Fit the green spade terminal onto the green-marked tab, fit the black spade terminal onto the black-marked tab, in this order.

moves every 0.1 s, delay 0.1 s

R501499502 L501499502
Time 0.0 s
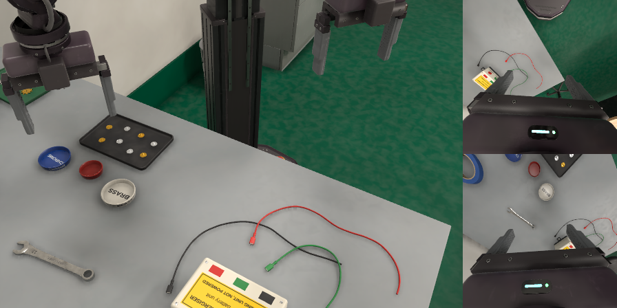C544 R441604375500600500594500535110e415519445 L550594397500600500594500535110e590516461

hold
R500500501499498500500
R499503500498496500500
R498506499497494500500
R497508497496491500500e495509499
R497509496495489500500e493512499
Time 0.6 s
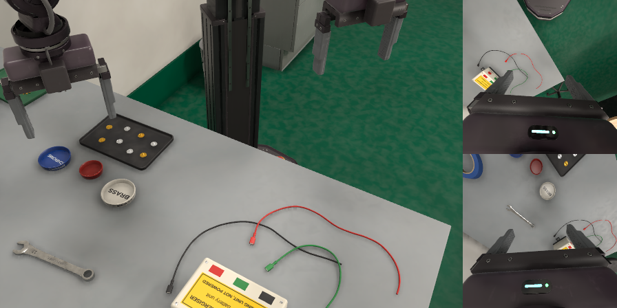C544 R440606375500600497592501540110e414520445 L550594398500600500594500535110e590516461

R498512495494486501500e491514500
R499514494493484501500e490516500
R500515492492482501500e489518501
R501517491490481502500e489521502
R503518490489479503500e488524503
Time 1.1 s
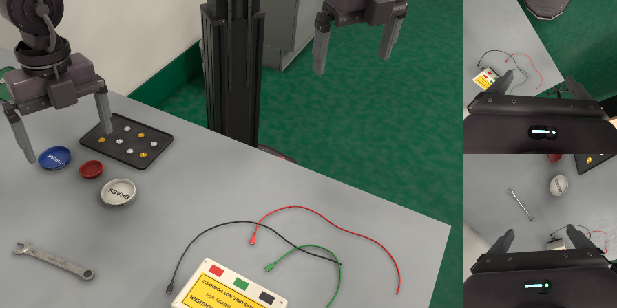C544 R439614370502599486577508564110e407528446 L550594398500600500594500534110e590516461

R505517489488478503500e488527504
R508516488487478504500e488529505
R511515487485477506500e490532504
R514513486484478507500e491534505
R516511485483479508500e492538507
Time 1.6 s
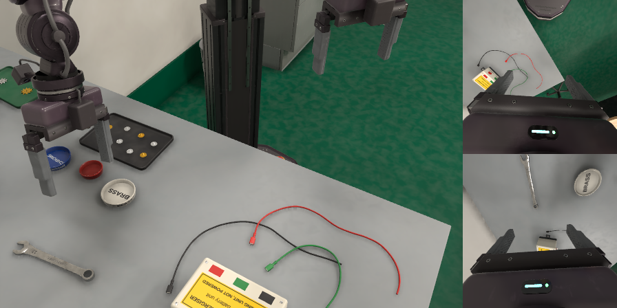C544 R443624363506593464543530585110e400544450 L550594398500600500594500534110e590516461

R518508485482480509500e496540505
R519504485482482511500e499541506
R519500486482484512500e502545506
R519496487483487513500e505549506
R519493488484490514500e509549505
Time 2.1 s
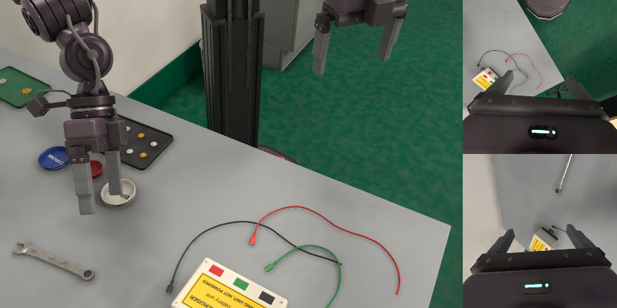C544 R453628353508578438503562578110e398567453 L550594398500600500594500535110e590516461

R519491490485492515500e514550505
R517490492488495515500e518550504
R515490495491498515500e523548502
R513490497494500515500e527546501
R510491499497501513500e531543501
